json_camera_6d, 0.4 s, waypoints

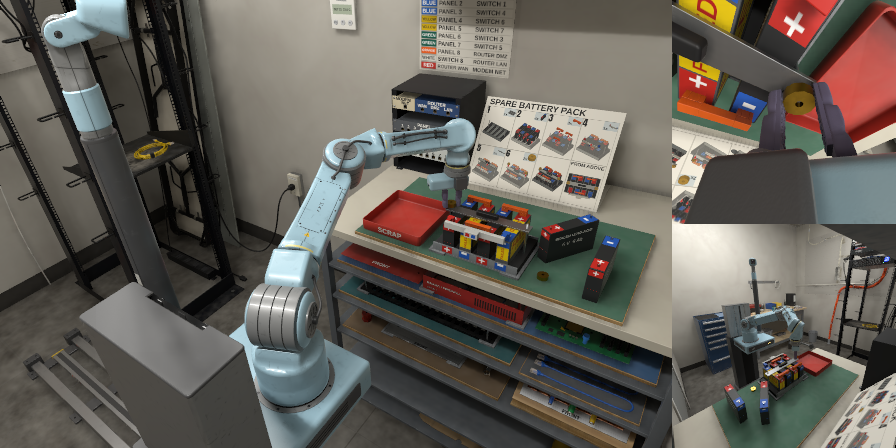R 334 -62 1338, 10 84 53, -99 13 -2, 25. Base. Camera 836, -9 -84 -54
{"arm": {"position": [0.334, -0.062, 1.338], "rotation": [0.091, 0.528, -0.845, -0.991, 0.132, -0.024], "gripper": 0.025}, "base": [0.000, 0.000, 0.000]}

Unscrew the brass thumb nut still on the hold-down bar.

{"arm": {"position": [0.326, -0.068, 1.349], "rotation": [0.868, 0.194, -0.457, -0.488, 0.507, -0.710], "gripper": 0.001}, "base": [0.000, 0.001, 0.000]}
